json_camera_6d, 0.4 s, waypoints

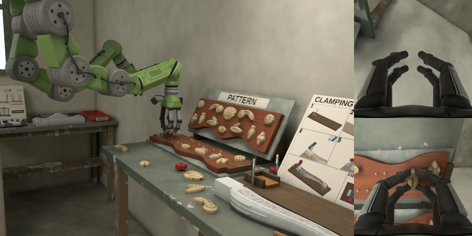R -28 48 1449, -3 99 16, -50 -16 85, 6, tips 19 -11 146, 18 12 146, -18 13 146, -18 -12 146. L -186 -134 1709, 44 72 53, -78 1 62, 19, tips 19 17 147, 18 -18 147, -18 -18 147, -18 17 147. Base. Camera 371, 2 -98 -17
{"right": {"position": [-0.028, 0.048, 1.449], "rotation": [-0.866, 0.056, -0.496, -0.499, -0.158, 0.852], "gripper": 0.006, "thumb": [0.019, -0.011, 0.146], "index": [0.018, 0.012, 0.146], "middle": [-0.018, 0.013, 0.146], "ring": [-0.018, -0.012, 0.146]}, "left": {"position": [-0.186, -0.134, 1.709], "rotation": [-0.445, 0.690, -0.570, -0.781, 0.011, 0.624], "gripper": 0.019, "thumb": [0.019, 0.017, 0.147], "index": [0.018, -0.018, 0.147], "middle": [-0.018, -0.018, 0.147], "ring": [-0.018, 0.017, 0.147]}, "base": [0.000, 0.000, 0.000]}

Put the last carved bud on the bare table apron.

{"right": {"position": [-0.028, 0.050, 1.450], "rotation": [-0.868, 0.064, -0.492, -0.495, -0.163, 0.853], "gripper": 0.000, "thumb": [0.018, -0.003, 0.142], "index": [0.018, 0.000, 0.141], "middle": [-0.018, 0.001, 0.141], "ring": [-0.018, 0.001, 0.140]}, "left": {"position": [-0.186, -0.134, 1.708], "rotation": [-0.446, 0.691, -0.569, -0.781, 0.010, 0.624], "gripper": 0.020, "thumb": [0.019, 0.018, 0.148], "index": [0.018, -0.018, 0.147], "middle": [-0.018, -0.017, 0.147], "ring": [-0.018, 0.017, 0.147]}, "base": [0.000, 0.000, 0.000]}
